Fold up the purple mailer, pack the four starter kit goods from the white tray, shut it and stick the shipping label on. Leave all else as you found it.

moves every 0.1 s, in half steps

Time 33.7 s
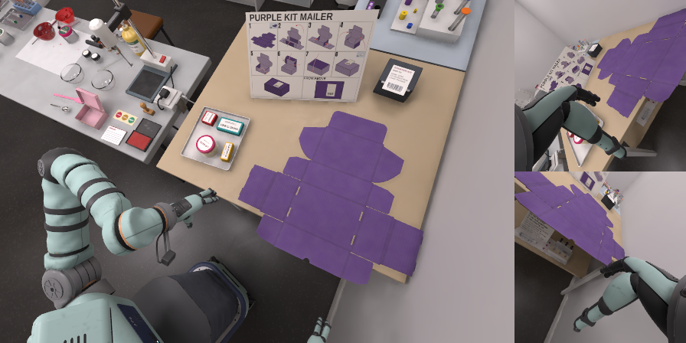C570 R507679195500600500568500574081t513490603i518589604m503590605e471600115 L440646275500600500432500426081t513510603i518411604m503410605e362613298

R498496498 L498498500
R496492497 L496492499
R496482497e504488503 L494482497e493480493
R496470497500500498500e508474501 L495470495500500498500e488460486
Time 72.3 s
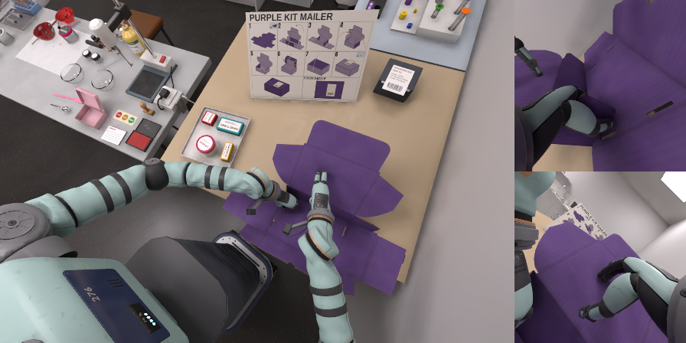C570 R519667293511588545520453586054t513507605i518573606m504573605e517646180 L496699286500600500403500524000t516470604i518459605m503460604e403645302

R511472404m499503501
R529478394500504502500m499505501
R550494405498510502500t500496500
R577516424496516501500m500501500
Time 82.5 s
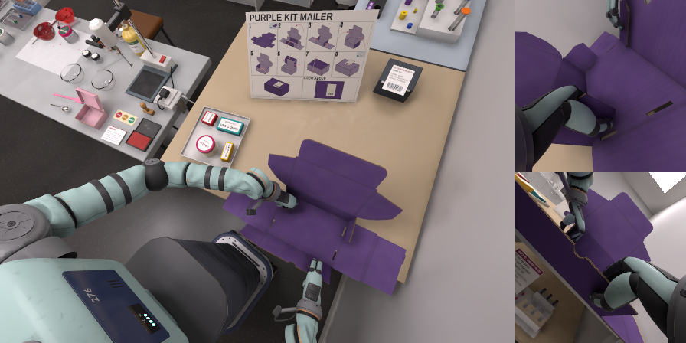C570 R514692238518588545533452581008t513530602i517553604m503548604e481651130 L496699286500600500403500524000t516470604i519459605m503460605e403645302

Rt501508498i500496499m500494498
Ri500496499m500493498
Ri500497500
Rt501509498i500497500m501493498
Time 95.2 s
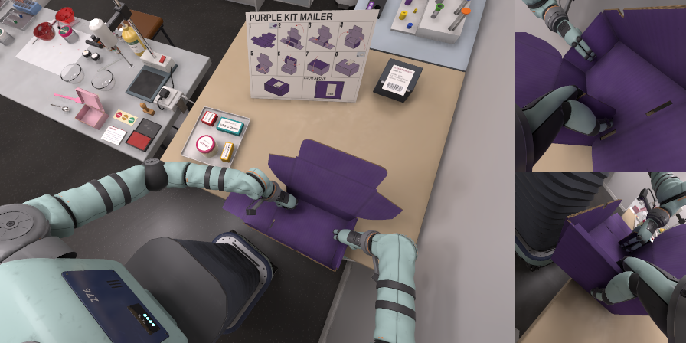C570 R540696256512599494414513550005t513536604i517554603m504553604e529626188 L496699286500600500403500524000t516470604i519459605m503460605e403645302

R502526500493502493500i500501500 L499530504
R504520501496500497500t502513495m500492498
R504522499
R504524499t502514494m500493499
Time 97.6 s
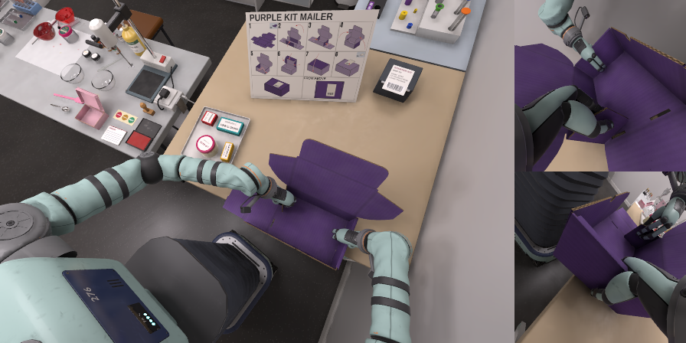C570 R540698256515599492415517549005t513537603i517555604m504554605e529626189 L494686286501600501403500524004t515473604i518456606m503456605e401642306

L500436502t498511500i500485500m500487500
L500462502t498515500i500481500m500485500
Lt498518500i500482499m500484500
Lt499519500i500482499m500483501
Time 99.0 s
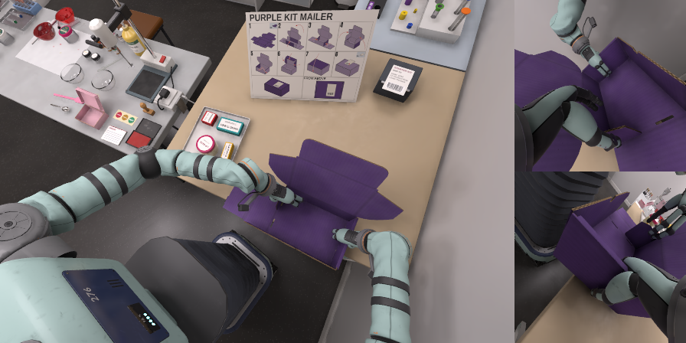C570 R540698256515599492415517549005t513537603i517555604m504554605e529626189 L494680286500600501403500524060t513497605i518425605m503424605e401639309

L464476453498486500500
L435462421498476498500
L420462412501468494500
L414476411501462492500e456558462
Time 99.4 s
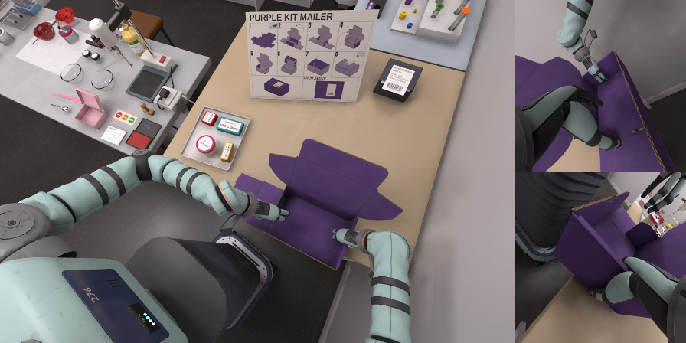C570 R540698256515599492415517549005t513537603i517555604m504554605e529626189 L481673271504600501400503508060t513497605i518424605m503424605e394645308

L409504418502454490500e447580433
L411534431502446488500e434588415
L420566457502440488500e421578410
L435586486502440490500e417558422
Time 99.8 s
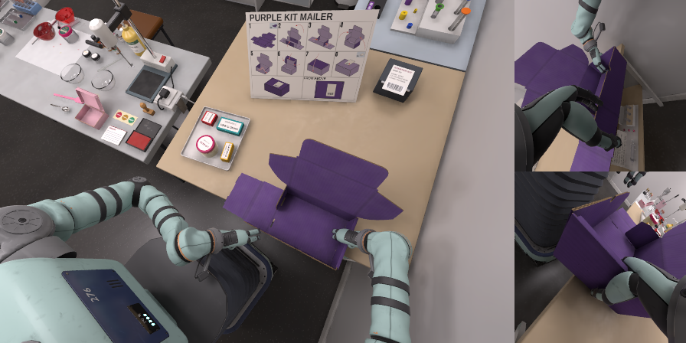C570 R540698256515599492415517549005t512537603i517555604m504554605e529626189 L462680257512599506406513468060t513497605i518424605m503424605e379662292

L456588516501448494500e434532449
L483570540498462500500e461512479
L511532551495482507500e495498507
L531504554494498511500e522488526
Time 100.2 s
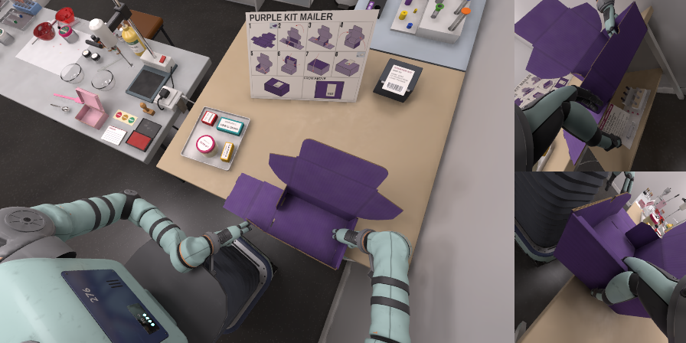C570 R540698256515599492415517549005t512537603i517555604m504554605e529626189 L457694264511599508419513443060t513497605i518424605m503424605e371666286

L546494551492504511500e537482531
L554490540492506511500m501500500e546482525
L559486525494506511500e556484514
L563484511494506509500e562484503
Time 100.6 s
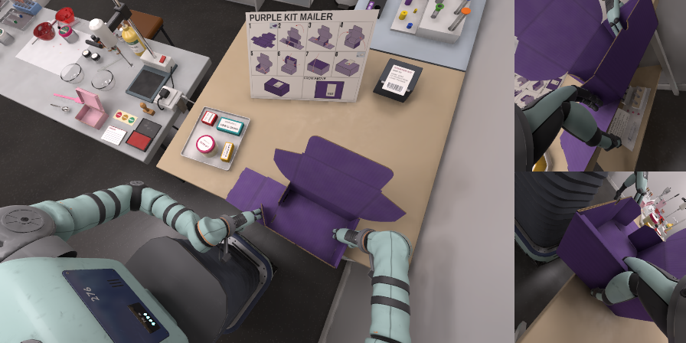C570 R540699256515599492415517549005t513537603i517556604m504554605e529626189 L467692272503600502416504445060t513497605i518424605m504425605e380662291

L564486495497502504500e561488491
L560488482500498498500i500499500e557492480
L552492469503496496500i500499500e550498470
L546494458503494496500e546500462
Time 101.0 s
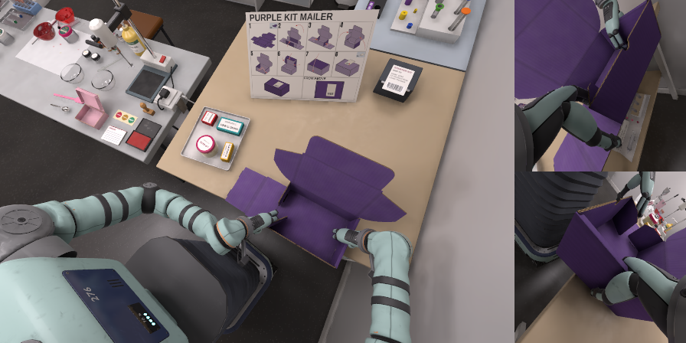C570 R540699256515599492415517549005t513537603i517556604m504554605e529626189 L479690268502600502417503445060t513497605i518425606m504424605e393660287

L538498450503492496500
L528500446502490498500
L514502454500492500500e528498469
R503528494 L506502465500496500500e521490494
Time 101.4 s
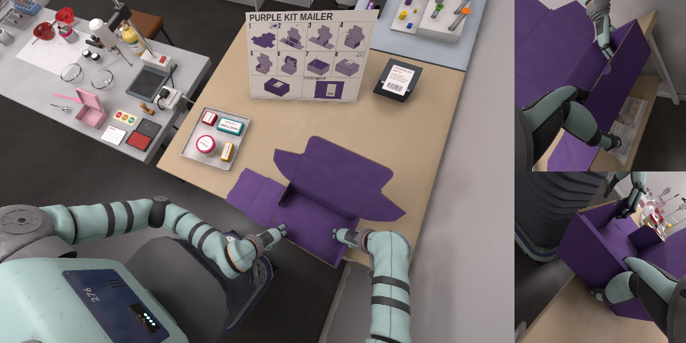C570 R540699256515599492415517549005t513537603i517556604m504554605e529626189 L485690258504600503421505439060t513497605i518424605m504424605e401660278

L504500480e513490504
Le508492510
hold
Li501502500
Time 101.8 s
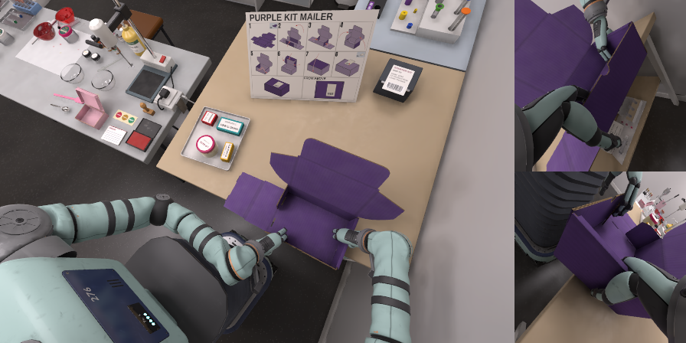C570 R540699256515599492415517549005t512537603i517555604m504554605e529626189 L485690255504600503421505438061t513497605i517423605m504424605e403659279

L502500500
hold
L501492504t500504500i501498500m500495500
L500468520500504500500t500510500i502491500m500490500
L498444536500506500500t500513499i501489500m500487500
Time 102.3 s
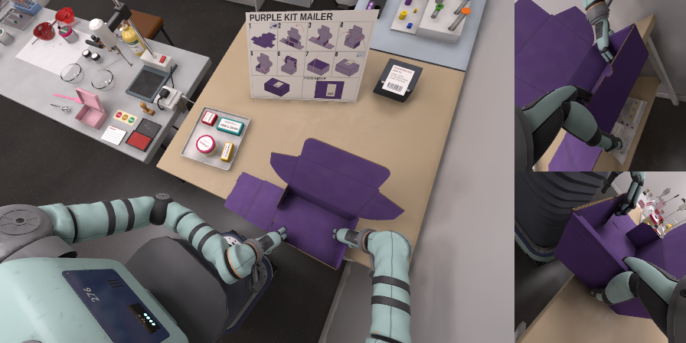C570 R540699256515599492415517549005t512537603i517555604m504554605e529626189 L485687257504600503421505439069t513501605i518420605m504420606e402659280

L496436544500508500500i501491499e497490530
L489444547500516500500i500495499e487486548
L470464553495538495500i499499500
L448482562492560488500
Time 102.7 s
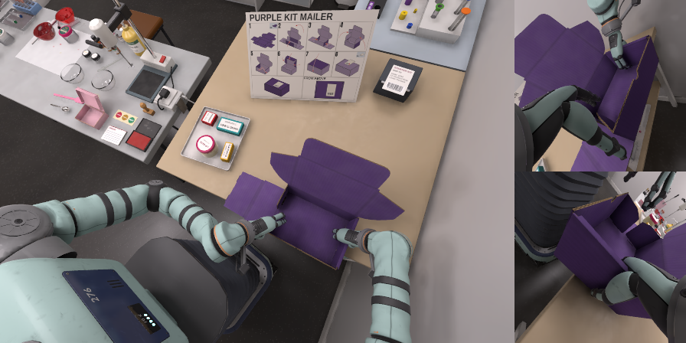C570 R541699256515599492415517549005t512537603i517555604m504554605e529626190 L481675267507600501412506453081t513510603i518411604m504411605e397656293

L423502565495568483500
L407520564496568475500
L396538558499562469500
L393550552504550464500
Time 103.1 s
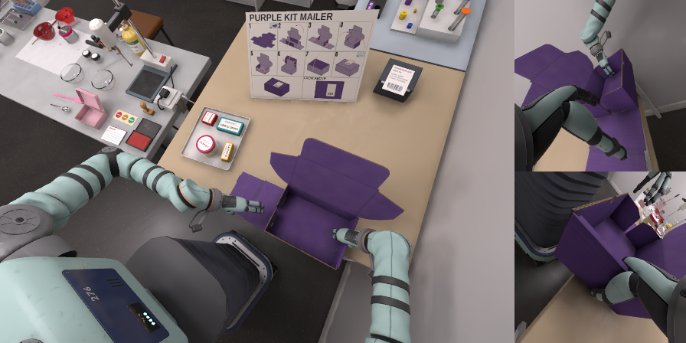C570 R540699256515599492415517549006t512536603i517555604m504554605e529626189 L461679280523597492403523501081t513510603i518411604m504411605e362644315

L392560545506538458500
L394572544508528455500
L399580541511520453500
L406584538513512453500
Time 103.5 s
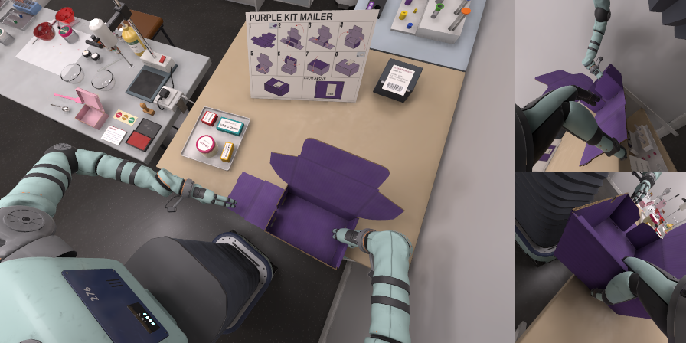C570 R540699256515599492415517549006t512536603i517555604m504554605e529626189 L439693290553584490419553525081t513510603i518411604m504411605e334635312

L415586533514504454500
L434584527513500460500
L474572511508498479500
L504564499
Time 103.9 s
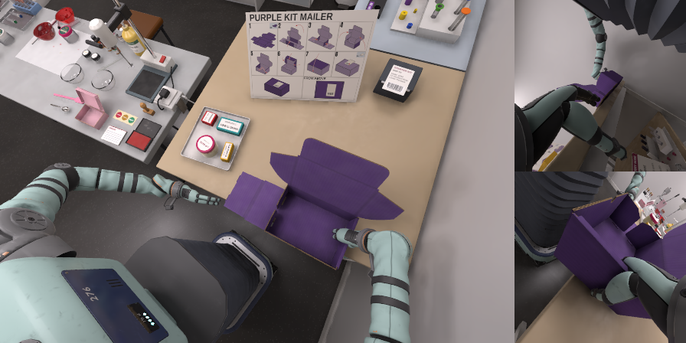C570 R540699256515599492415517549006t512536603i517555604m504554605e528626190 L425710295574567496438571532081t513510603i518411604m504411605e330645301

L515560497
L515550497
L509526497
L504506499
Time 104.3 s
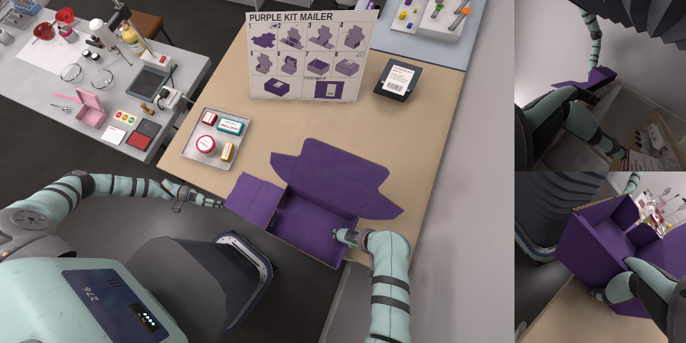C570 R540699256515599492415517549006t512536603i517555604m504554605e529626189 L427721295574567497437571532081t513510603i518411604m504411605e336652298

L504500501
hold
hold
hold
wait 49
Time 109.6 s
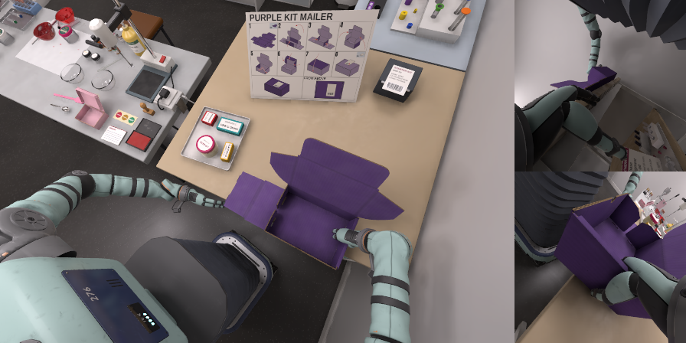C570 R540699256515599492415517549006t512536603i517555604m504554605e528626189 L427721295574567497437571532081t513510603i518411604m504411605e336652298

L524498492
L543496485500502500500
L543488485
L537476488500500500500
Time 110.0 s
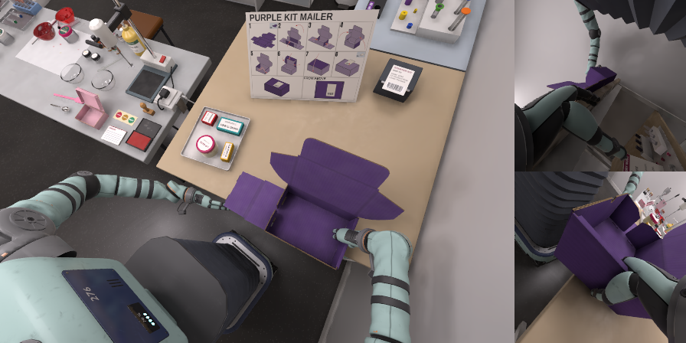C570 R540699256515599492415517549006t512536603i517555604m504554605e529626189 L434719292574567496438571532081t513510603i518411604m504411605e339653298

L526454492501500496500
L519434493499500494500
L524430490497498495500m499500500
L531434485495498495500
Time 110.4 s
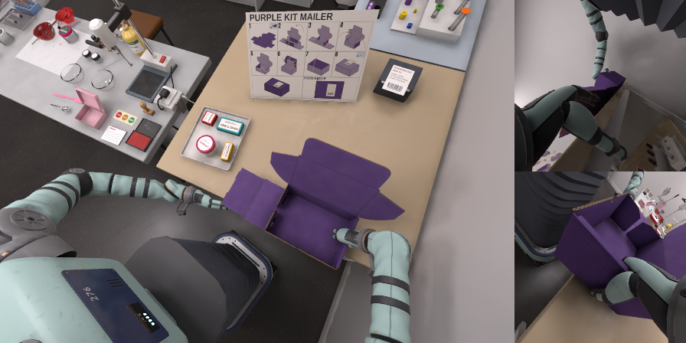C570 R540699256515599492415517549006t512536603i517555604m504554605e528626189 L439705290577564496440574531081t513511603i518411604m504411605e336650300

L536436482493498493500
L542438481491496492500m500499500
L550442481490494498500
L556446482489494502500
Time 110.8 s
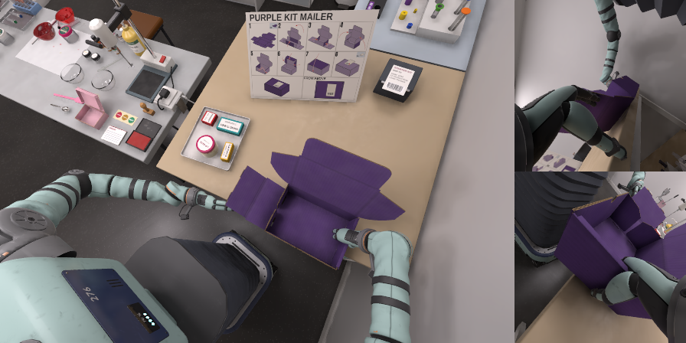C570 R540699256515599492415517549006t512536603i517555604m504554605e528627189 L448692285579562495441577523081t513511603i518411604m503411606e336651299

L560450484489494504500m500499499
L562452483489494506500m500499499
L563458477490494510500
L566464473491494515500
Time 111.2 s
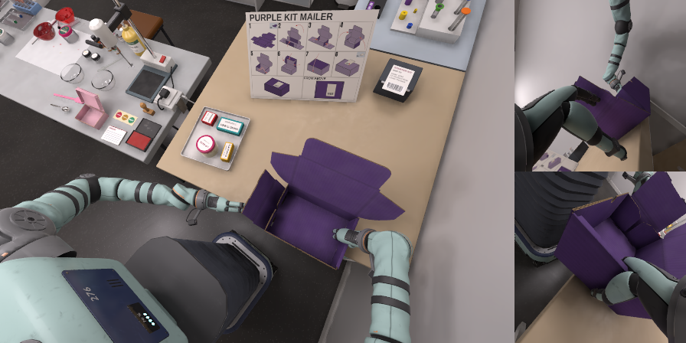C570 R540699256515599492415517549006t512536603i517555604m504554605e528627189 L461682281575566493435575515081t513511603i518412605m503410605e342656297

L568470472491496519500
L568478474492498521500i500498499
L567482488498508524500
L563482501503518529500e588458575
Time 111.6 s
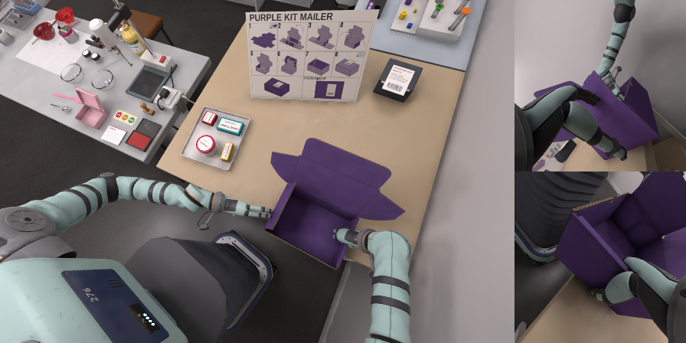C570 R540699256515599492415517549005t512536603i517555604m504554605e528627190 L475678276563577488424564514081t513511603i518412604m503410605e357659298

L557488510506522532500i500498499
L548496513508522532500
L530500512506514521500i501498499
Li500500501m500500501
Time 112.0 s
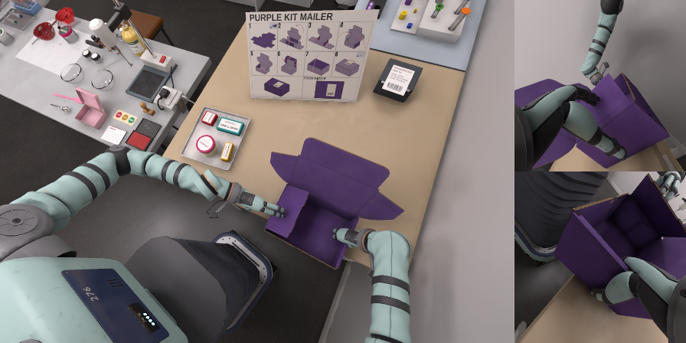C570 R540699256515599492415517549006t512536603i517555604m504554605e528626189 L482677278546587485417549527081t513511603i518410603m504411605e374644314

hold
hold
hold
hold
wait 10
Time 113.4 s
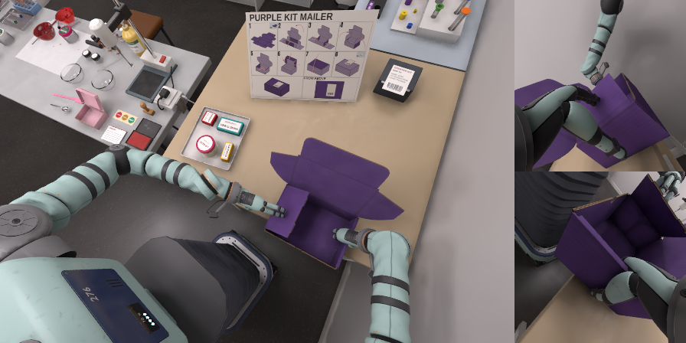C570 R540699256515599492415517549006t512536603i517555604m504554605e528626189 L482677278546587485417549527081t513511603i518411604m504410605e374644315

hold
Lm499500500
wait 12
Lm500500501
hold
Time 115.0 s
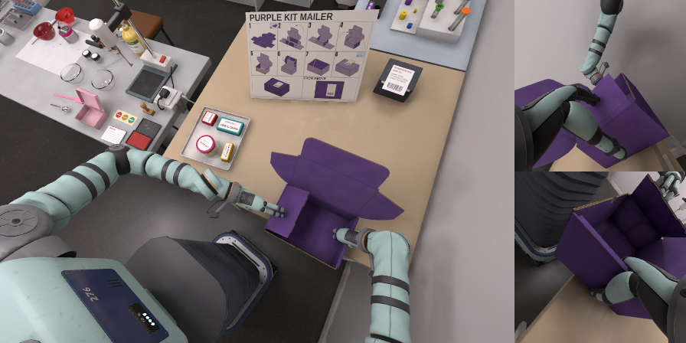C570 R540699256515599492415517549006t512536603i517555604m504554605e528626190 L482677278546587485417549527081t513511603i518411604m503410606e374644315

hold
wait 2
Lm500500499
hold
hold
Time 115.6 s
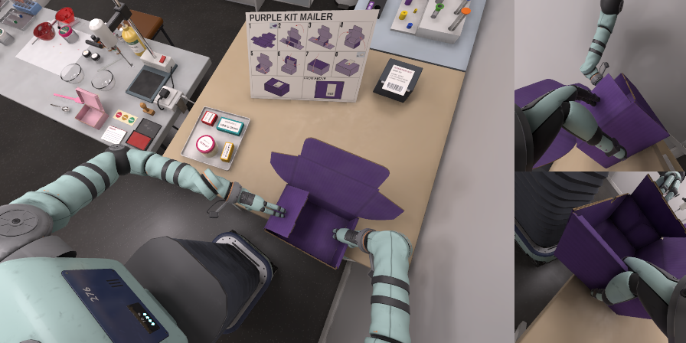C570 R540699256515599492415517549006t512536603i517555604m504554605e528626189 L482677278546587485417549527081t513511603i518411604m503410605e374644314

hold
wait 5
Lm500500501
hold
hold
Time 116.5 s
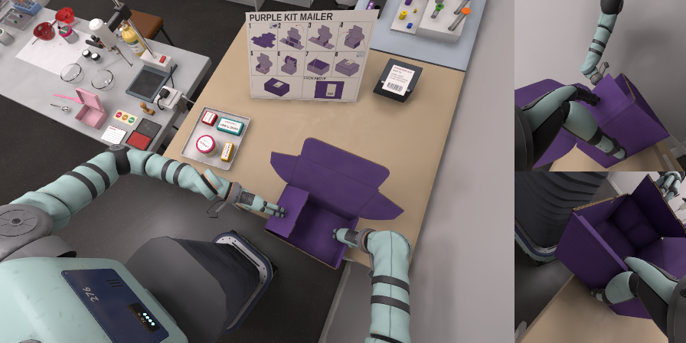C570 R540699256515599492415517549006t512536603i517555604m504554605e528626189 L482677278546587485417549527081t513511603i518411604m504410605e374644314

L517502505505508515500t500490501i500509501m500505500
L528504511509514528500
R503530494 L530506514511514530500i500508501
L526504513511512528500t500494500i500506500m500505500
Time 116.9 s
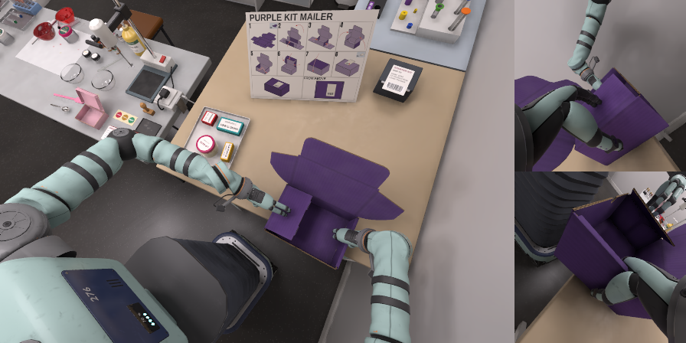C570 R540699256515599492415517549006t512536603i517555604m504554605e528626189 L486678280529595488413531538071t513501604i518420605m504414605e386632321

L521504510509508526500t500494500i500506500m499505500
L515506505508504522500t500493500m499505500
L512508502506502513500t500493500i500506500m500505500
L510510502503500507500t500494500i500506500m500505500
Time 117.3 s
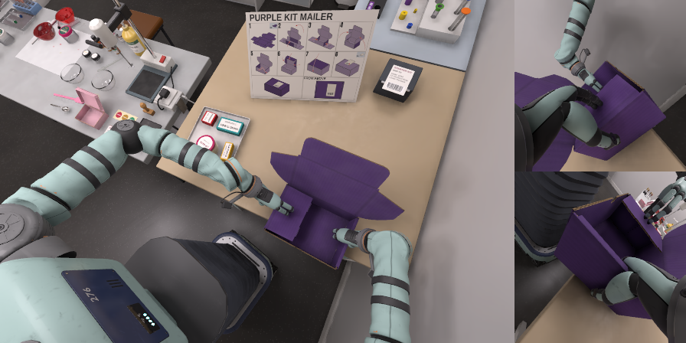C570 R540699256515599492415517549006t512536603i517555604m504554605e528626190 L488679281517598492411518542058t513493604i518425605m504420605e395624322

L508510501t500494500i500506500m500505500
L508512501502500502500t500495500i500506500m500505500
L513514504503504507500t500495500i499506500m500505500
L517516505506508511500i499506500m500505500
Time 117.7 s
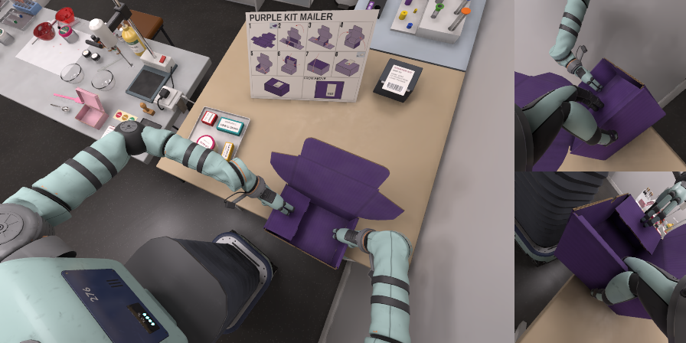C570 R540699256515599492415517549006t512536603i517555604m504554605e528626190 L489682282513599494411514544047t513487604i518431605m504426605e398624321

L515518505506506511500t500497500i499506500m500505500
L512520502t500497500i500505500m500505500
L510522502503500505500t500497500i500499500m500505500
L510522502503498507500t500497500m500505500
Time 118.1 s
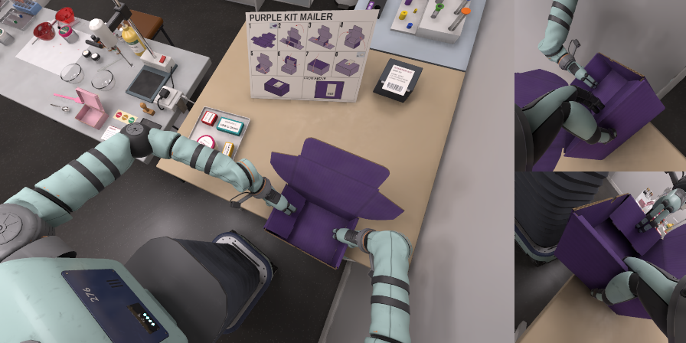C570 R540699256515598492415517549006t512536603i517555604m504554605e528626190 L491686282508600496411509546040t513485604i518433605m504432605e402623319

L510520500503498507500t500502500m500502500
L512520500503500507500t500494499i500506500
L512518500503500507500
L510516500503500505500t500492499i500505500
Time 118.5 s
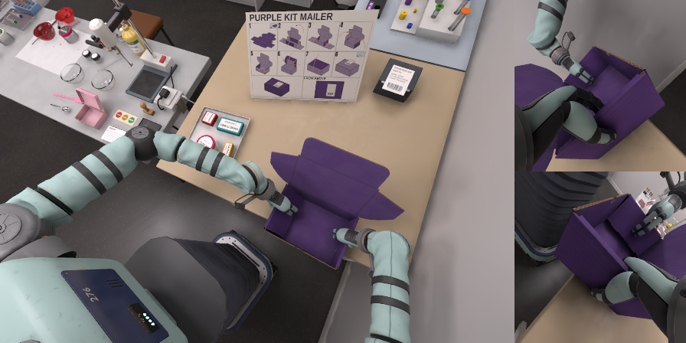C570 R540699256515598492415517549006t512536603i517555604m504554605e528626190 L492689282503600498411504545039t513487604i518436605m504433605e406624316

L510518500503500505500t501490499m500501500
L510520500503500505500t501488499m500501500
L510514500501500504500t501487498i500503500m500502500
L510510500501500506500t500486498
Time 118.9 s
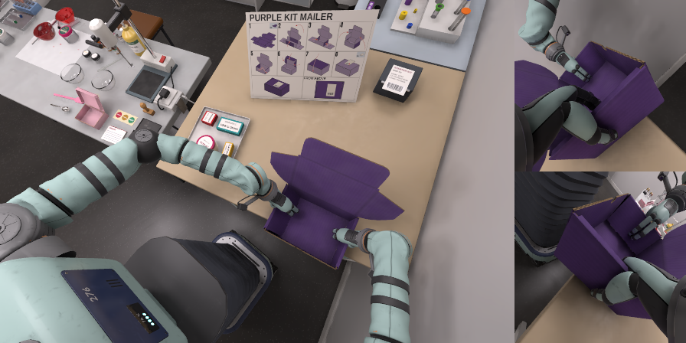C570 R540699256515599492415517549006t512536603i517555604m504554605e528626190 L493692282500600500411500546038t513487604i518438605m504435605e408624315

L508508501503500507500t500484498i500504500
L504508501503500505500t500483497m500501499
L504508501501500504500t500483496i499504499
L504508501501500504500t500483496i499504499m500501499
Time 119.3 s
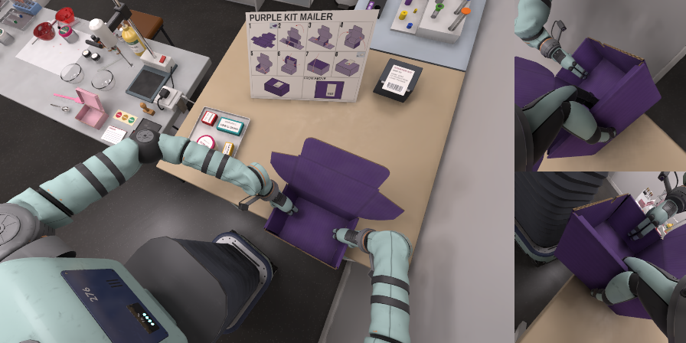C570 R540699256515599492415517549006t512536603i517555604m504554605e528626190 L492693283496600502411495546032t513483604i518440605m504436604e409624314

Li499504499m500501500
L504506501t501484497i500504499
L504508501i500505499m500502500
L504508501t501481495i500509498m500505499
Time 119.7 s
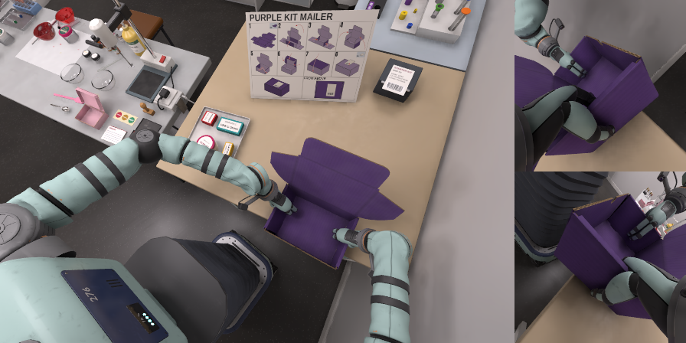C570 R540699256515599492415517549006t512536603i517555604m504554605e528626190 L491694283495600503411494546027t513479603i518442604m504437604e409624314

L502506500t501480494i500509498m500506499
L502506500t501480494i500509498
L504506501t501480494i500510498m500504500
L502506502t501479494i499512498
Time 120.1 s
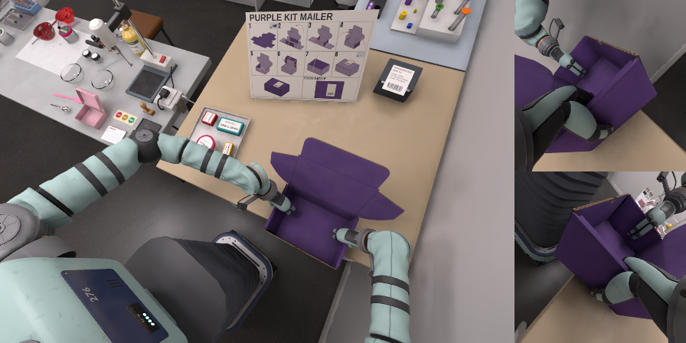C570 R540699256515599492415517549006t512536603i517555604m504554605e528626190 L491694284495600502411495546022t513476603i518443604m504441604e408624314

L500506502t502478493i499513497m500504499
L500506502t502477492i499516495m500506498
L499506504i499517495m500508498
L499506504t502477491i499518494
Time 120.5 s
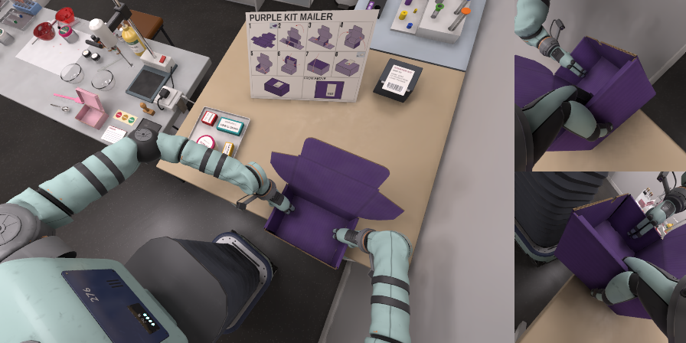C570 R540699256515599492415517549006t512536603i517555604m504554605e528626190 L490693284496600502411495546020t513474603i517442605m503441604e408624315

L497504506
L497504506
L497502506
L497500506
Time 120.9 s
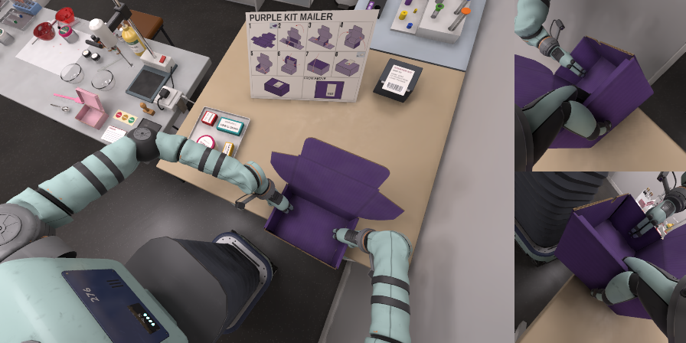C570 R540699256515599492415517549006t512536603i517555604m504554605e528626190 L489693284496600502411495546014t513470602i517444605m503443604e407624316

L497500506t502482493m500507497
L497498506t502482493i500518494m500509497
hold
hold
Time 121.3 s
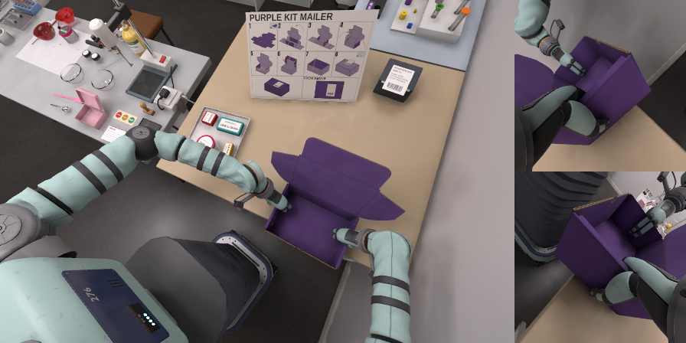C570 R540699256515599492415517549005t512536603i517555604m504554605e528626189 L488693285495600502411495546005t513465601i517449604m503448603e406623316

Lt501485494i500515494m501506498
Lm501507498
L502502500t501486495i500515495
L504512501503500507500t501488495i501513495m500505498
L504524501506500513500t501490496i501512496
L504532501507500516500t500490497i500510497m500503499
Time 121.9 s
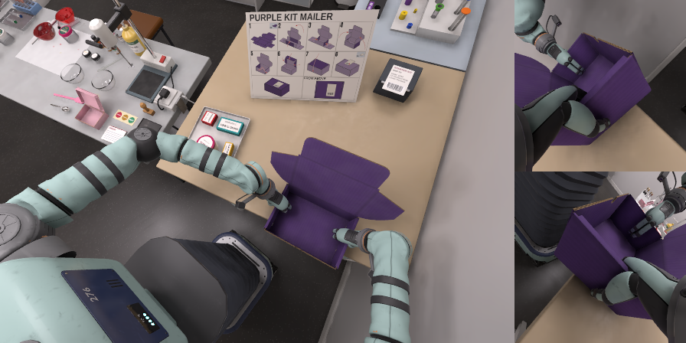C570 R540699256515599492415517549006t512536603i517555604m504554605e528626190 L489695285491600504411490545004t513467602i518451604m504449602e408623315

R503528494 L502534500507500516500t500490497i499508498m500502500
L502522502t501490496
L500518502t503489496m500500501
L500522502
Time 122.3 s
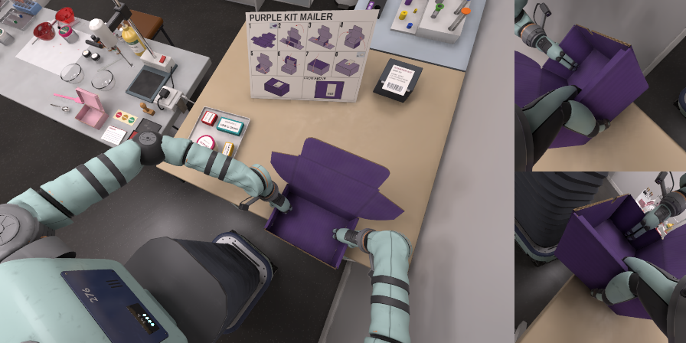C570 R540699256515598492415517549006t512536603i517555604m504554605e528626190 L489698285486599507412485545005t512467603i517450604m504449603e411624313

L500524502t502490496i500508497
L499524504i500507497
L499526504
hold
